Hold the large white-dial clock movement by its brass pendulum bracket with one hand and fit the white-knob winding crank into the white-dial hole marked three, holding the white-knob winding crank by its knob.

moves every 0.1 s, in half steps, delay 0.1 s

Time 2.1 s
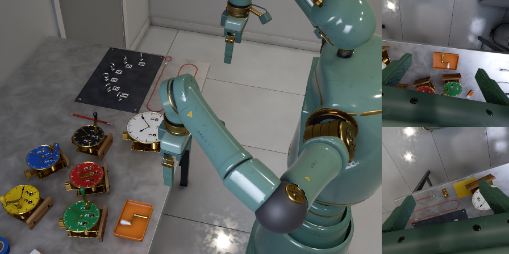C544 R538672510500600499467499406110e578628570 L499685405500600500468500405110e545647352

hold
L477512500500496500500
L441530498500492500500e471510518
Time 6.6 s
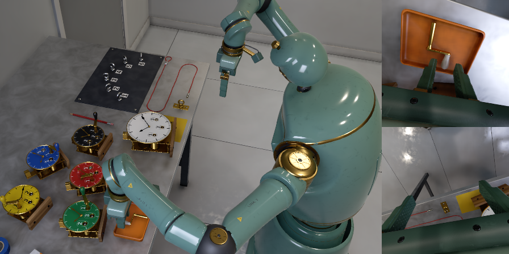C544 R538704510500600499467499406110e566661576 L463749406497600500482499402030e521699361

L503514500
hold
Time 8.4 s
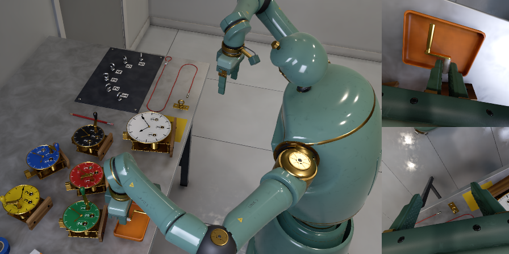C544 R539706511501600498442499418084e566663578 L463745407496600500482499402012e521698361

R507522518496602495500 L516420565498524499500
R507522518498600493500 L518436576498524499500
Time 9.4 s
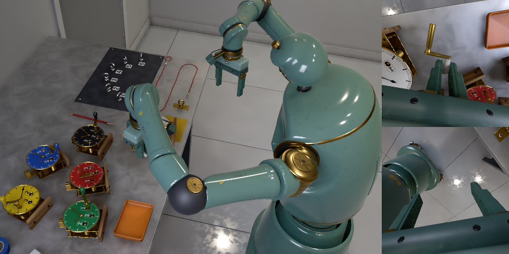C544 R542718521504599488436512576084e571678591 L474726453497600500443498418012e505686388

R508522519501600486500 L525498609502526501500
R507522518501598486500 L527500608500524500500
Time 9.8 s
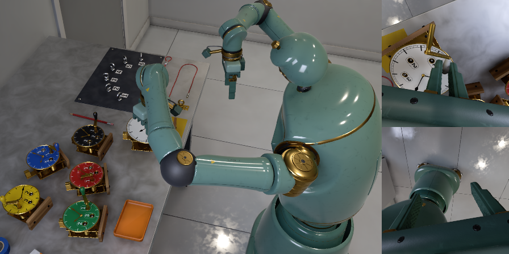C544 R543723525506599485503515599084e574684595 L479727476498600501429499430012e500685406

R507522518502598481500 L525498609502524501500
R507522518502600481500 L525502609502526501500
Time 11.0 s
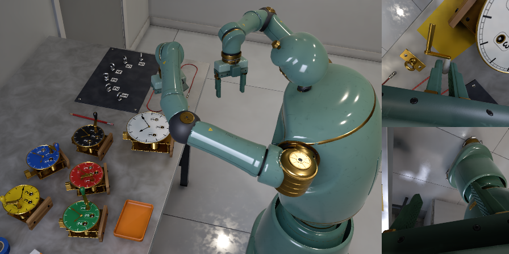C544 R545731531508597479593500536084e580694601 L490738519498600502408499461012e504694447

L501522498
L504546498
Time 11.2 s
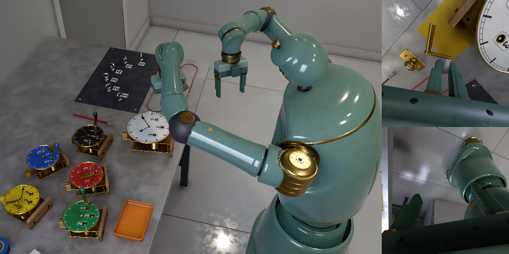C544 R545731531508597479593500536084e580694601 L490738519498600502408499461012e504694447

L506558499
L506552499
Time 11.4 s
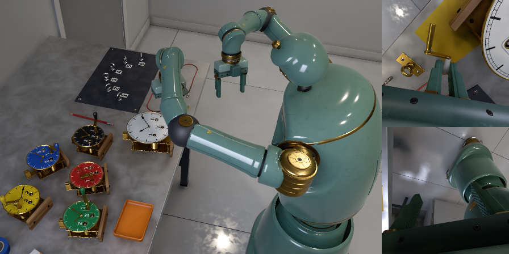C544 R545731531508597479593500536084e580694601 L490744519498600502408499461012e504697447

L504542498
L503532500500500500518
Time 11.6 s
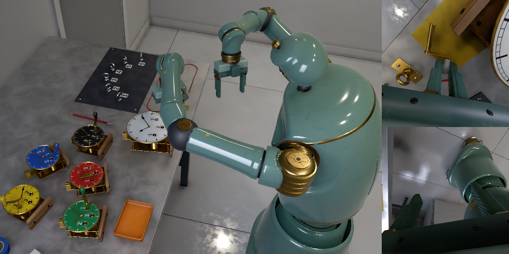C544 R545731531508597479593500536084e580694601 L491749519498600502408499461012e503700446

L501516498
hold
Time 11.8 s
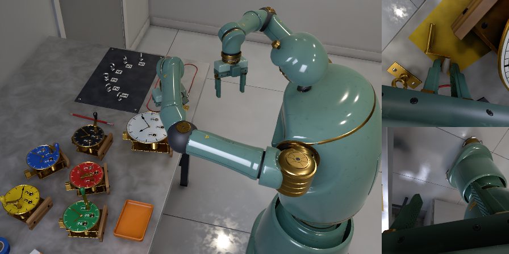C544 R545731531508597479593500536084e580694601 L491752519498600502408499462029e503703446

hold
L500498500
hold
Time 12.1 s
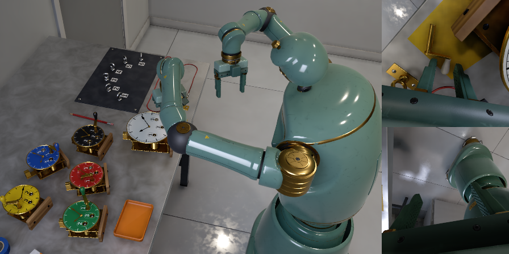C544 R545731531508597479593500536084e580694601 L491752519498600502408499461030e503703446

hold
hold
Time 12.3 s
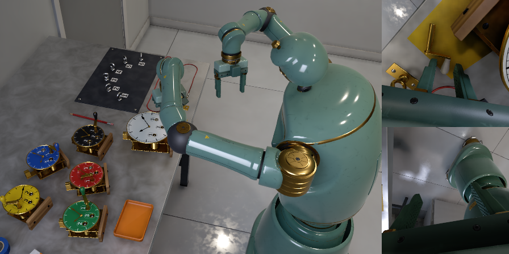C544 R545731531508597479593500536084e580694601 L491753519498600502408499461030e503703446

L501462498
L500424497502496501500
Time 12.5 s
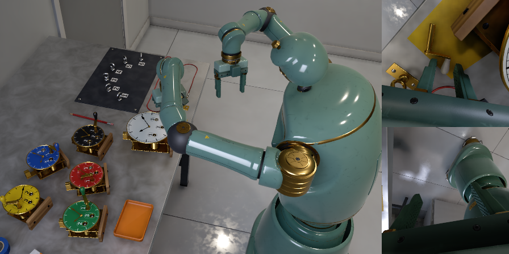C544 R545731531508597479593500536084e580694601 L491752519498600502408499461030e503703446

L496406489500476500500
R494500498 L491412478500454497500
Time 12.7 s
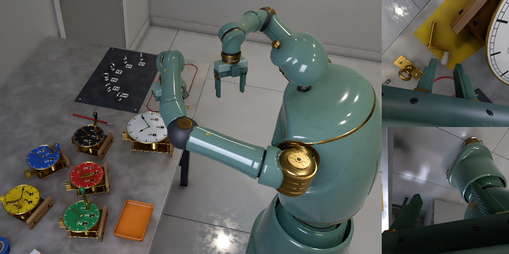C544 R545731531508597479593500536084e580694601 L490743519498600503409499459030e503698446

R459504492 L482424467500442497500
R420510483 L476440455500440497500
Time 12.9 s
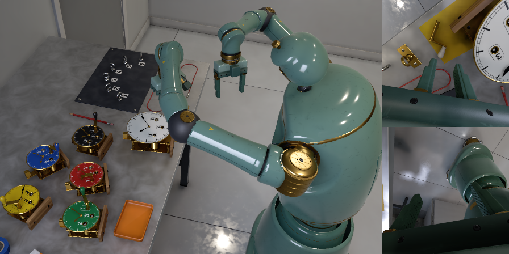C544 R544731531508597479593500536084e580694601 L489734516498600502419500442030e504691445

R398514479 L467462440500440497500
R396514479 L461480428500438497500
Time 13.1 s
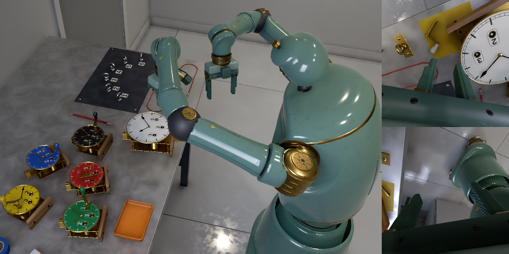C544 R534732529508597479593500536084e574694598 L486728511499600502433500426030e503685441

R394514481502500501500 L459490422498438499500
R396514479 L459494419497440498500
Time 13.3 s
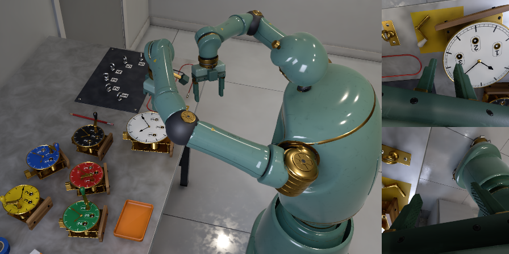C544 R523734527509597479593499536084e567694593 L482727503499600501452501412030e502682435

R393514479 L457496418497440498500
R394512481 L459496424498444499500
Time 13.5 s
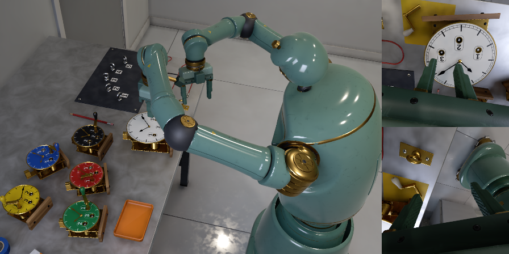C544 R512736525509597479593499536084e561693587 L477727495500600500472500404030e502680428

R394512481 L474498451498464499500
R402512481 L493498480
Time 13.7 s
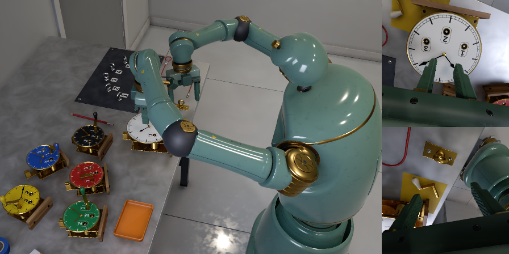C544 R501737523510597479593499536084e555693580 L473726487500600500491500400030e501678422

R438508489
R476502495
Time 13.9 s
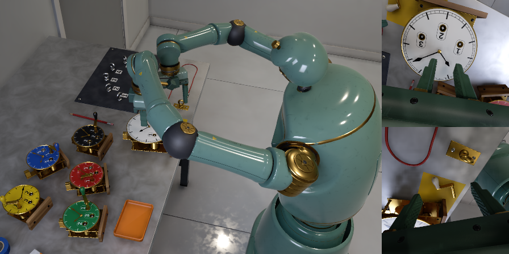C544 R492739521510597479593499536084e549692572 L473726486501600499494499400030e502678420

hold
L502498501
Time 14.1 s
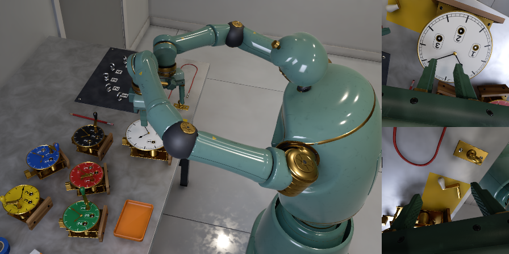C544 R491739520509597479593499536084e547692569 L473726486501600499493499400030e502678420

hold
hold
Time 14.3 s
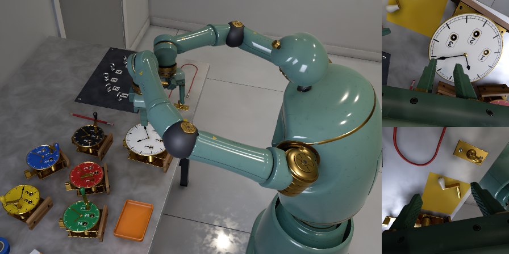C544 R491739520509597479593500536084e547692569 L473726486501600499493499400030e502678420

R498510496500500500460 L472502491502512507504
R497522490500500500460 L439508482503524512500
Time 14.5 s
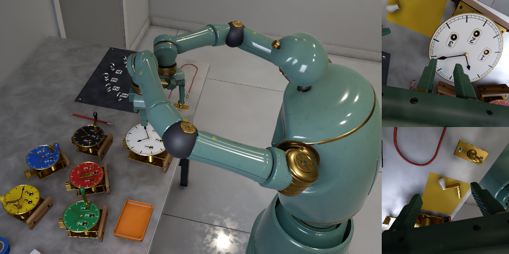C544 R490739520508597479593500536084e547692569 L472726486500600499492499400030e502678420

R497528488500500500460 L421512478504530515500
R497524490500502500486 L426512482502530514500
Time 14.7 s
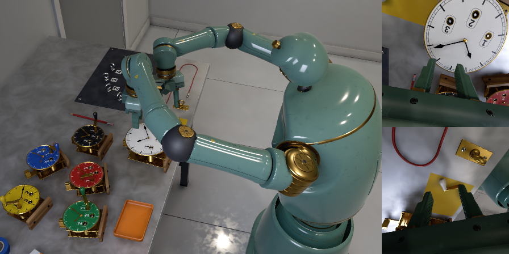C544 R490742519509597479593499536044e547694569 L464728484495600501482500402034e501680419

R499518494 L444520491501518508500
R501516496 L464534501499506502500
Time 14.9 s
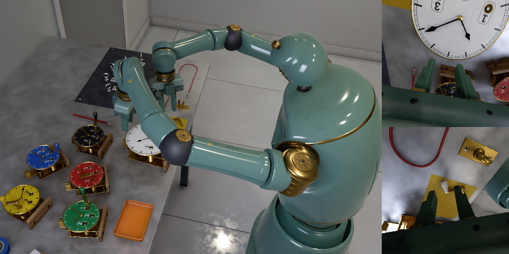C544 R489744518508597479594499535031e546695568 L457729482491600502472500404034e500684419

R501516496 L484550505498502493500
R500516497 L499558502497500490500
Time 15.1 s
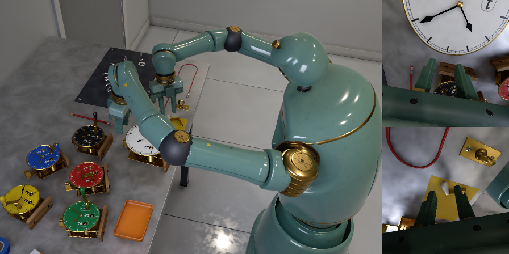C544 R489746518509597479594499535031e546697568 L454733483492600502471499404034e499687421

R501518498499500502500 L506560499497500490500
R501520498 L507558498498500493500
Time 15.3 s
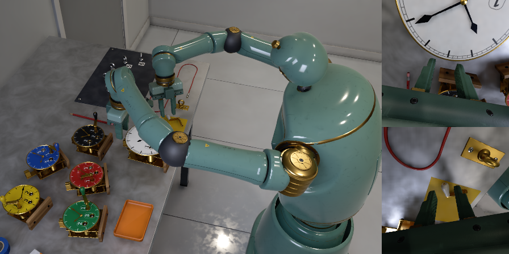C544 R489748518508597479594500535031e546698568 L454740483496600501471500404034e499690423

R503514500 L506548499498500496500
L501534498498500496500
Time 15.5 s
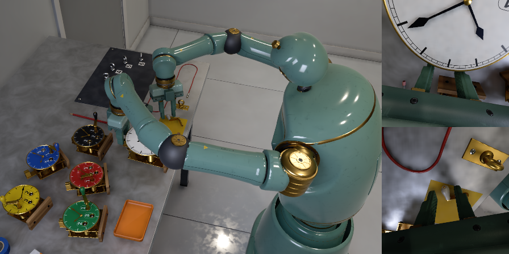C544 R489750518508597478594500535031e546699568 L454746483499600500471499404034e498694424

L501516498
hold
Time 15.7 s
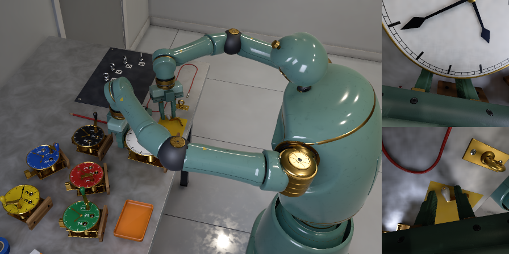C544 R489751518508597478594500535031e546700568 L454749483500600499471499404034e498696425

hold
hold
hold
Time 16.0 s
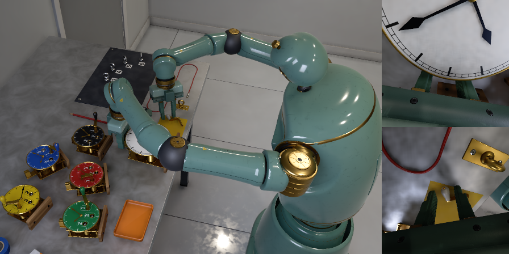C544 R489750518508597478594500535031e546700568 L454750483500600499471499404034e498696425

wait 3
R502500501
R502502501500500500470 L503500500500500500466
hold
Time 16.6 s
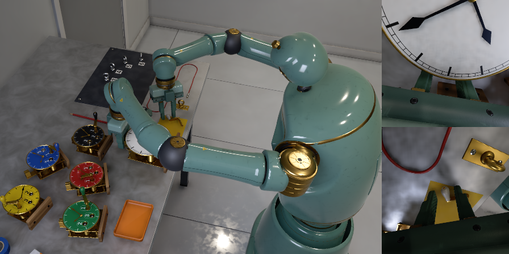C544 R489751518508597478594500535031e546700568 L454750483500600499471499404034e498696425

hold
hold
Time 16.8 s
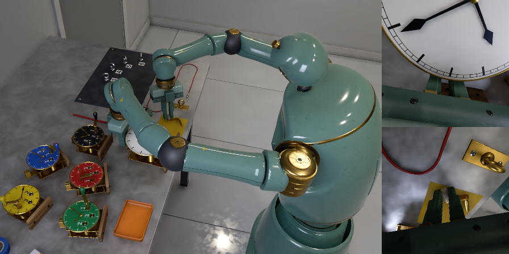C544 R489751518508597478594500535012e546700568 L455750483500600499471499404012e498696425

R501490498 L500498500
R501452498
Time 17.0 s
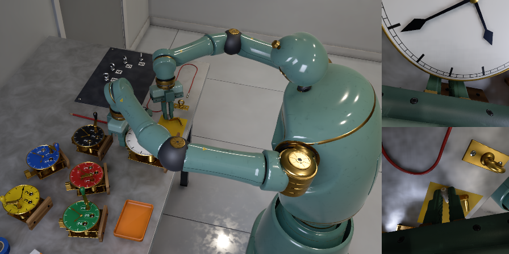C544 R490751518508597478594500535012e546700568 L455750483500600499471499404012e498696425

R501414496498496503500
R498410489489476514500
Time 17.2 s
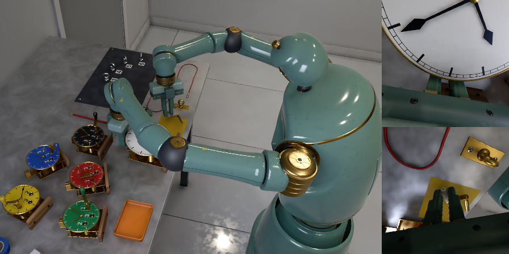C544 R489745518508597478594501535012e546698568 L455750483501600499471500404012e498696425

R498428483480456530500 L501498498
R496440479474446541500
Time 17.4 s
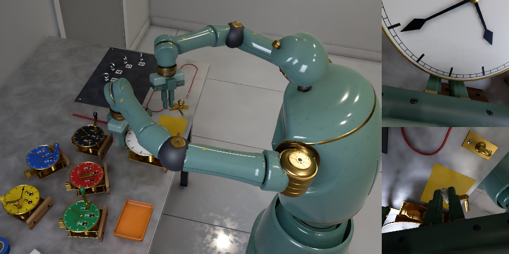C544 R489736516504597474589509545012e547693569 L455750483501600499471500404012e498696425

R497442478476444545500
R498444476480446547500
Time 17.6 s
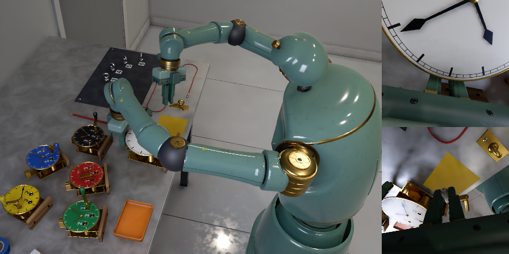C544 R489730514494594465575527560012e549693573 L455750483501600499471500404012e498696425

R497448478483448550500
R496454475485450554500
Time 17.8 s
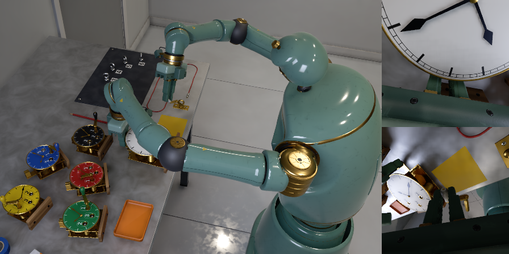C544 R488724512486589457556543571012e552693576 L455750483501600500471500404012e498696425

R497458468488450556500
R497464460490452557500
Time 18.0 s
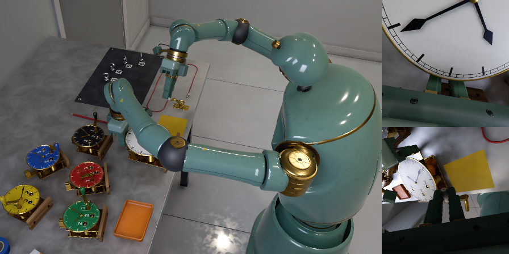C544 R488719509477583450532555577012e554695579 L455750483501600500471500404012e498696425

R499472454493456560500
R501482446496458562500
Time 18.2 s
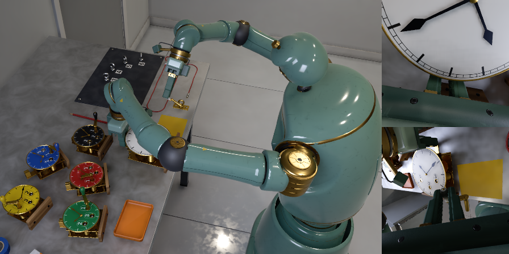C544 R487716505470576443507562578012e555698581 L455750483501600500471500404012e498696425

R503490440499460564500
R502494437501464566500
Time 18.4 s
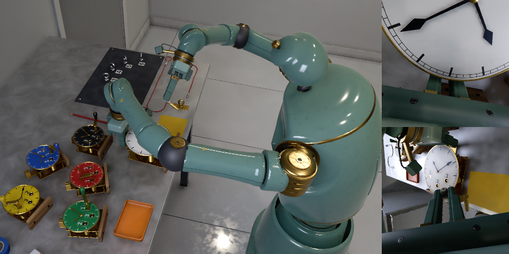C544 R487715499462568437481561577012e555702582 L455750483501600500471500404012e498696425

R502494437502468567500
R502492437504470568500
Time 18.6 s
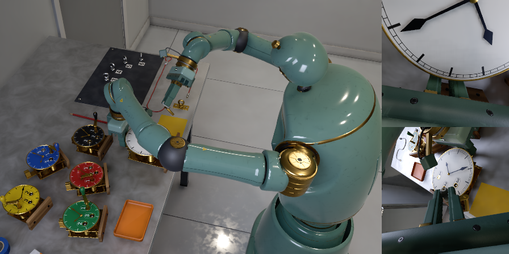C544 R487714493455558433458552574012e555706582 L455750483501600500471500404012e498696425

R503496440507474570500
R502502451509478572500
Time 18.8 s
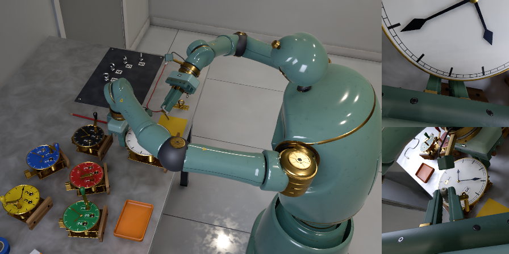C544 R487714486449548429439538569012e555710581 L455750483501600500471500404012e498696425

R502510464510482570500
R503518472508486553500
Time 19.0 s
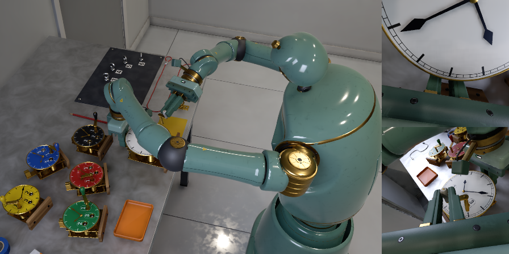C544 R487714482443537426427518566012e555715580 L455750483501600500471500404012e498696425

R505524474505492534500
R503518482
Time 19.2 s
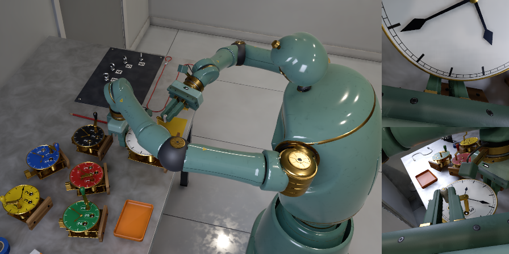C544 R487716479441528425422503563012e556720580 L455750483501600500471500404012e498696425

hold
hold
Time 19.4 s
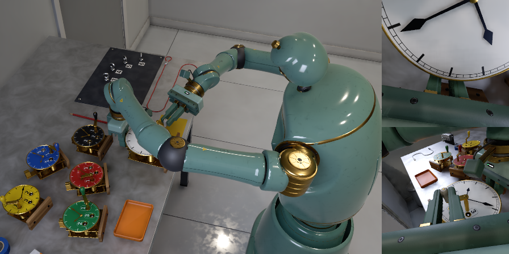C544 R487718478440527425422499562012e556723579 L455750483501600500471500404012e498696425

R502502504498498499500
R502506507495498496500
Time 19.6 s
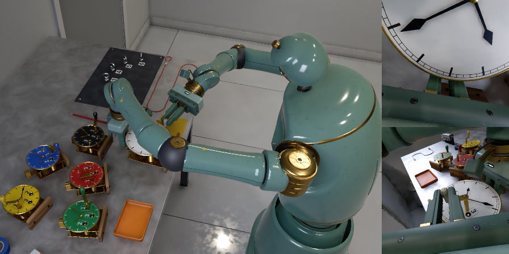C544 R487718478440527425422500562012e556723579 L455750483501600500471500404012e498696425

R502508507
R502510504
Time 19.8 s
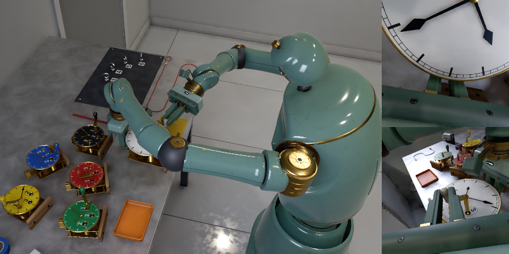C544 R487719478441526424421502562012e557723579 L455750483501600500471500404012e498696425

hold
R501504498501500498500
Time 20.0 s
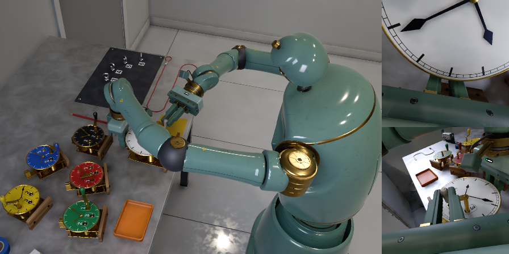C544 R488720479441526424421502562012e558724580 L455750483501600500471500404012e498696425

R500504497501502498500e497498500
R500504497500506500500e497504498
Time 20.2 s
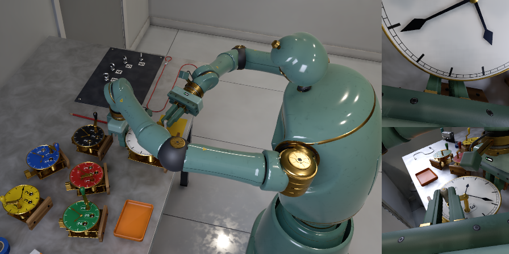C544 R487721479441527424421503562012e558724580 L455750483501600500471500404012e498696425

R501502498500506500500
R503502500
